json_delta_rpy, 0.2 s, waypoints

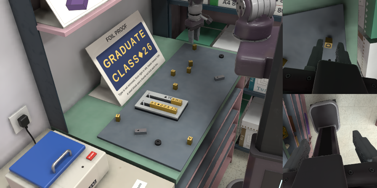R 237 -98 1153, 0 0 -100, 0 -100 0, 94. L 506 493 930, 0 1 -100, 86 -52 0, 30. Base. Camera -1025 152 1783, 72 32 -61, 35 -93 -7

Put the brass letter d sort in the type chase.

{"right": {"position": {"x": 0.2, "y": 0.0, "z": 0.0}, "rotation": {"roll": 0.0, "pitch": -0.1, "yaw": 0.0}}, "left": {"position": {"x": -1.0, "y": 1.1, "z": -13.4}, "rotation": {"roll": -0.1, "pitch": 0.1, "yaw": -0.5}}}
